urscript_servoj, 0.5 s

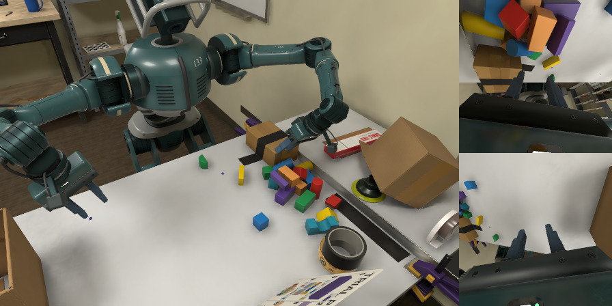R joints 101 66 -80 84 111 -106 15, 452 -371 232, -5 30 -95, 16 -94 -31, 40. L joints 105 45 -111 86 134 -93 40, 423 202 137, -47 -32 -82, 14 -95 29, 44. Torso joints 261. Base. Camera 999 -353 744, -67 41 -63, 52 85 0
servoj([1.7617, 1.1563, -1.4046, 1.4669, 1.9368, -1.8541, 0.2594]) # right
rq_move(162) # right
servoj([1.8349, 0.7893, -1.9310, 1.5041, 2.3418, -1.6159, 0.7017]) # left
rq_move(153) # left
set_torso([0.261])
set_base([0.000, 0.000, 0.0000])

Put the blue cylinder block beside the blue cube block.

servoj([1.7621, 1.1559, -1.4047, 1.4660, 1.9361, -1.8550, 0.2589]) # right
servoj([1.7846, 1.1189, -1.9445, 1.4336, 2.4699, -1.4757, 0.7932]) # left
